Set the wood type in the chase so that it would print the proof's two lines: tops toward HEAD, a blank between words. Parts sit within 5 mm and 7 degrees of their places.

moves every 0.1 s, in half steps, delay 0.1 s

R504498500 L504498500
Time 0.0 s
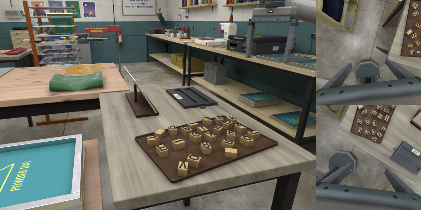C521 R600535455500600500436500577128e633479533 L620539342500600500436500577128e687485290

B504499500
B514497500
B528494500
B540492499
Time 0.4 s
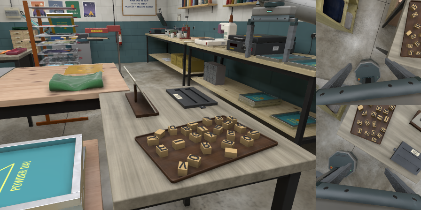C521 R596534453500600500436500577128e628479530 L616538340500600500436500577128e681486288

B547491499
B549491500
B544491500
L510492503 B535493500
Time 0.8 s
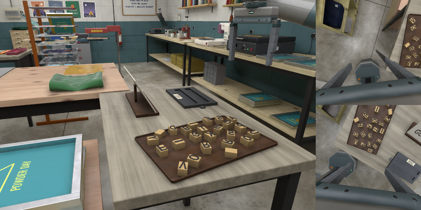C521 R576536443501600500436500577128e610479521 L596540329501600500436500577128e663486278

L510492504 B522496500
hold
hold
hold
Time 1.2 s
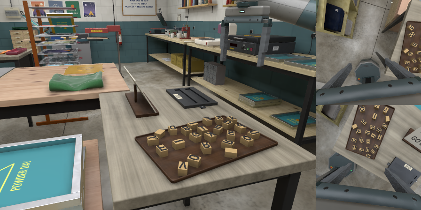C521 R572535440500600500436500577128e606479518 L592539327500600500437500577128e658485275

hold
R494502496
hold
hold
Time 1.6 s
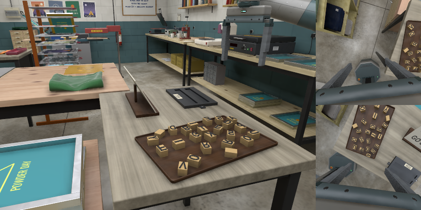C521 R572535440501600500437500577128e605480518 L592539327500600500436500577128e658486276

hold
hold
hold
hold
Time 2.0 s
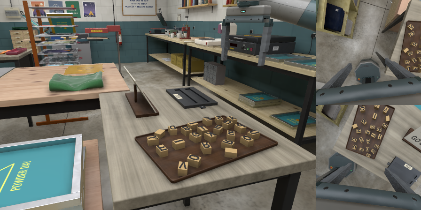C521 R572535441500600500437500577128e605479518 L592539327500600500436500577128e658485275

R502498499500502500500
R496500495500514500500
R489500489500530500500
R477504481500550500500
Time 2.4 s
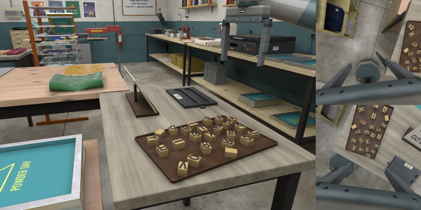C521 R571535440500600500443500582128e604479517 L592539327500600500436500577128e658485275

R468506474500568500500e472482473
R459508469500584500500e475458465
R455508464501596502500e478438457
R452508461501602502500e477430449
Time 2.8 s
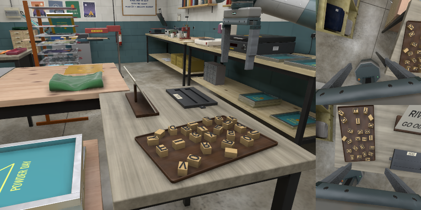C521 R564537435501600500487500599128e600473511 L592539327500600500437500577128e658485275

R451508460499604503500e479426444
R449510460498604501500
R450510462499602503500
R450510462499602503500
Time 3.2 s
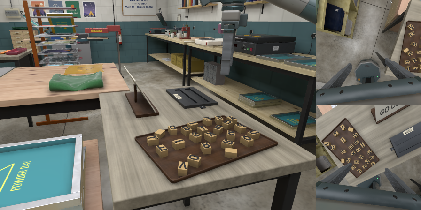C521 R555539428501600501550499587128e596460501 L592539327500600500436500577128e658485275

R450508462499602503500
R453508463499596503500
R458506467499586503500
R470504475499566503500
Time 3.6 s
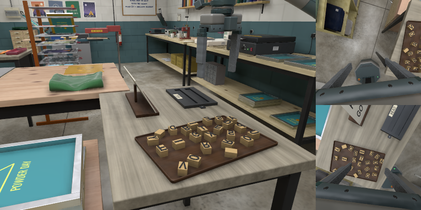C521 R547541422501600501587499549128e593452491 L592539327500600500436500577128e658485275

R481502484498548501500
R490500491498526501500
R497498497
hold
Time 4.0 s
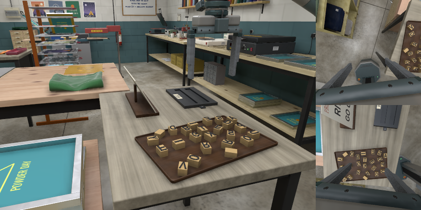C521 R543542419500600500597500523128e591448485 L592539327500600500436500577128e658485275

hold
hold
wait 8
R506496500
R506494500
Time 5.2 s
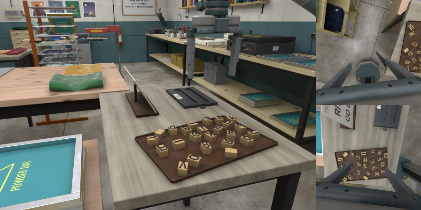C521 R543542419500600500597500523128e591448485 L592539327500600500436500577128e658485275

hold
hold
hold
R502512488500486500460
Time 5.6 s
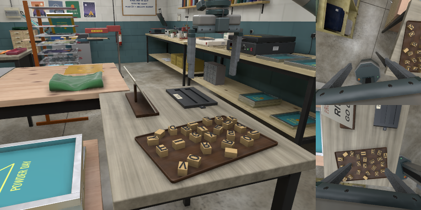C521 R543541419500600500597500523128e591448485 L592539327500600500436500577128e658485275

R499528477500468500460
R495550461500446500460
R490564448500428500460
R489580435500410500460
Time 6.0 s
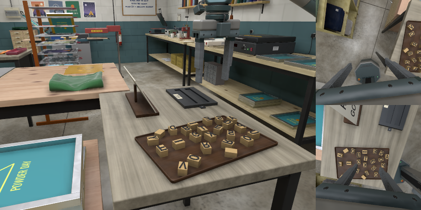C521 R542546416500600500592500539082e588450482 L592539327500600500436500577128e658485275

R487590425498398501487
R485596422498392501500
R485598422498392501500
R487592425498398501500
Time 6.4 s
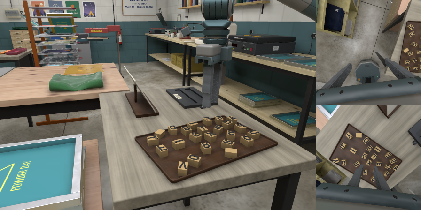C521 R539564401501600501547499588040e574460467 L592539327500600500436500577128e658485275

R488582434498410501500
R491562447498430501500
R494542464496450502500
R499520481496472502500
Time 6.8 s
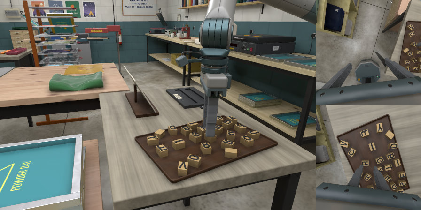C521 R537578390501600501496499600040e568468456 L592539327500600500437500577128e658485275

R501506493
hold
hold
hold
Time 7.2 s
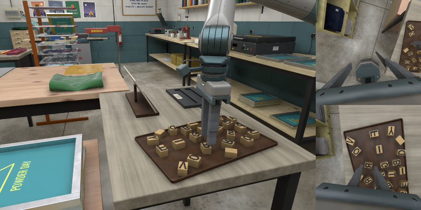C521 R536580389500600500488501599040e567469456 L592539327500600500437500577128e658485275

hold
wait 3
R502512499
R500526500
R500532500
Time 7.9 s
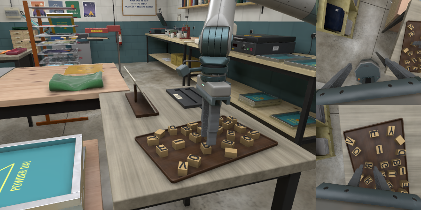C521 R536582389500600500488501599040e567470455 L592539327500600500436500577128e658485275

R502528499501500502500
R503518501
R504510500
hold
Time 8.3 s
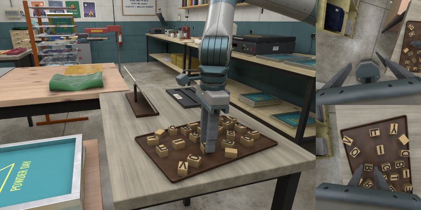C521 R536586389500600500488500599040e566471454 L592539327500600500437500577128e658485275

hold
hold
R502498499500500500460
hold
hold
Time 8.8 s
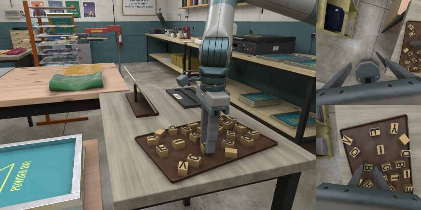C521 R536587389500600500488500599038e566471454 L592539327500600500436500577128e658485275

hold
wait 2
R503484501
R503470501
R503454501
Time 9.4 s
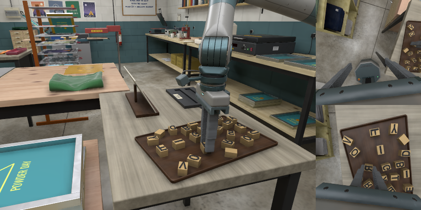C521 R536585389500600500488500599031e566470454 L592539327500600500436500577128e658485275

R503448503500502500500
R502456521500506500500
R500470543500512500500
R500480578501522502500
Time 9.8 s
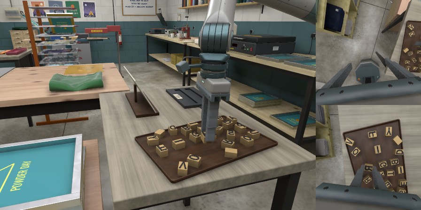C521 R536578392500600500491500600031e569467459 L592539327500600500436500577128e658485275

R497484603501530502500
R495484630499536503500
R495486645499540503500
R496488649500540504500
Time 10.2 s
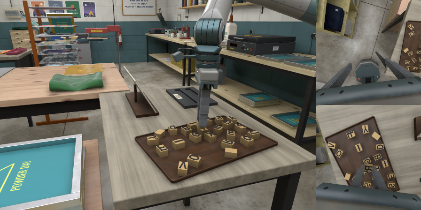C521 R534575413498600498512502599031e576470480 L592539327500600500437500577128e658485275

R496490644502540504500e559564627
R498494617501534502500e550566601
R498496585501526502500e536566572
R498496564503518501500e528560553
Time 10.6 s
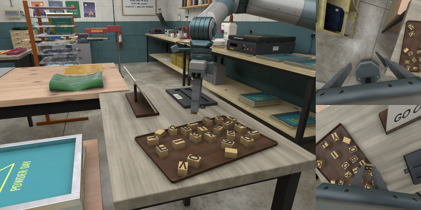C521 R534574435496600498533504594031e586482501 L592539327500600500436500577128e658485275

R500494554503514501500
R500496552501514502500e524552538
R501496549501514502500e522524528
R501496556501516502500e525476520
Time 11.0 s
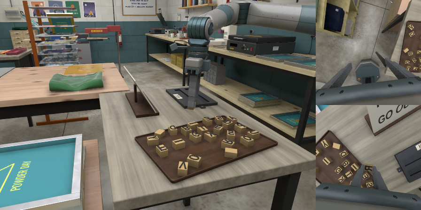C521 R533574444495600498541504591031e591493509 L592539327500600500436500577128e658485275

R503496570501518502500e530424509
R502496584501522502500e535404505
R500496595498526501500e537416506
R497496614496532502500
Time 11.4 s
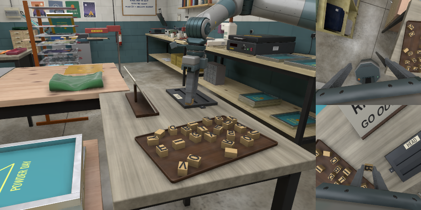C521 R532574455494600499550504586031e595481510 L592539327500600500436500577128e659485275

R495500636497538503500
R495502651497542503500
R495502658497544503500
R495502658497544503500
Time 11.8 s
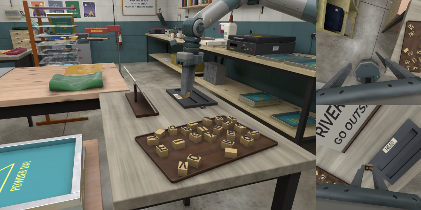C521 R531575483492600497572508569031e606468515 L592539327500600500436500577128e658485275

R495506658497544503500
R495508658497544503500
R495510656496544502500
R495510647496542502500
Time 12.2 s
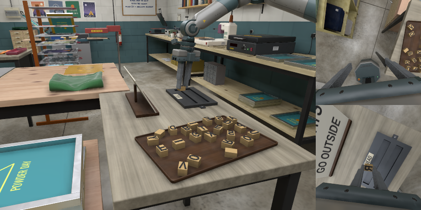C521 R529576507490599496586510550031e611468517 L592539327500600500436500577128e658485275

R496512632498536501500
R499514602499528503500
R499512572501520502500
R501506539501512502500
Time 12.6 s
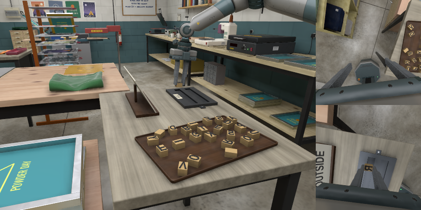C521 R528579531488599496595512529031e612474521 L592539327500600500436500577128e659485275

hold
R502498504
hold
hold
hold
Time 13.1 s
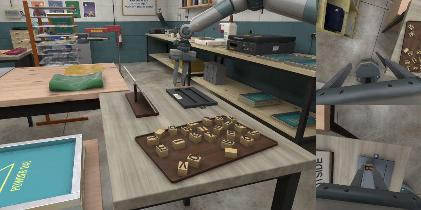C521 R528580533488599497596512527031e612475521 L592539327500600500436500577128e659485275

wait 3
R504508498
R502518499500502500500
R502524499
R503520501
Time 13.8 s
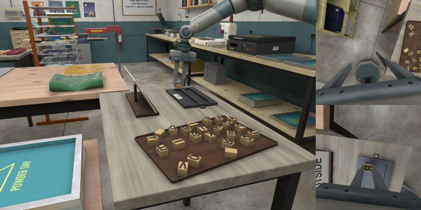C521 R528582533488599497596512526031e611476520 L592539327500600500436500577128e659485275

R505514502
R510506503500500500500
R509502501501500493500
R504502500504500483500
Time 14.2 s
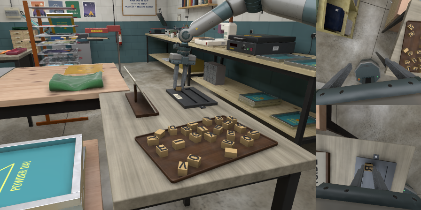C521 R528585533488599497596512526031e610477521 L592539327500600500436500577128e659485275

R503506501504500479500
R502508504504500483500
R500506506503500492500
R502502506503500497510
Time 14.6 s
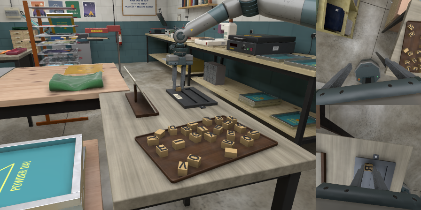C521 R528586534499600499596501527031e605482518 L592539327500600500436500577128e659485275

hold
hold
R502498499
hold
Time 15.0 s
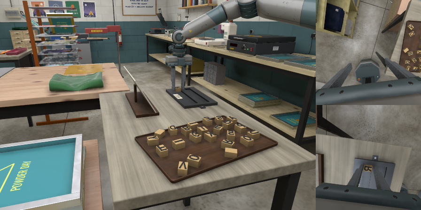C521 R528586535500600500596500526041e604483518 L592539327500600500437500577128e659485275

hold
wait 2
R502476499
R502458495
R502454478
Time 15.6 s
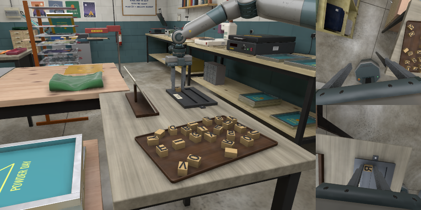C521 R527585534500600500596500527041e605481518 L592539327500600500436500577128e659485275

R502466452500498500500
R496476417
R493480388500496500500
R491480361498494501500
